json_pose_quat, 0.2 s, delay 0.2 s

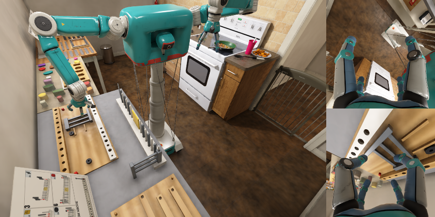R 110 -597 111, -40 -18 -90, 2 -98 19, 78, tips 0 -46 123, 46 0 123, 0 46 123, -45 0 123. L 330 151 446, 0 0 -100, 0 -100 0, 126, tips 0 73 123, 73 0 123, 0 -73 123, -73 0 123. Base. Camera 943 -498 764, -62 37 -69, 49 87 3
{"right": {"position": [0.110, -0.597, 0.111], "rotation": [0.093, 0.975, -0.008, -0.203], "gripper": 0.078, "thumb": [0.000, -0.046, 0.123], "index": [0.046, 0.000, 0.123], "middle": [0.000, 0.046, 0.123], "ring": [-0.045, 0.000, 0.123]}, "left": {"position": [0.330, 0.151, 0.446], "rotation": [0.000, -1.000, -0.001, 0.001], "gripper": 0.126, "thumb": [0.000, 0.073, 0.123], "index": [0.073, 0.000, 0.123], "middle": [0.000, -0.073, 0.123], "ring": [-0.073, 0.000, 0.123]}, "base": [0.000, 0.000, 0.000]}

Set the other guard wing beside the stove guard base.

{"right": {"position": [0.121, -0.611, 0.100], "rotation": [0.027, 0.972, 0.209, -0.106], "ring": [-0.046, 0.000, 0.123]}, "left": {"rotation": [0.000, -1.000, -0.001, 0.000]}}
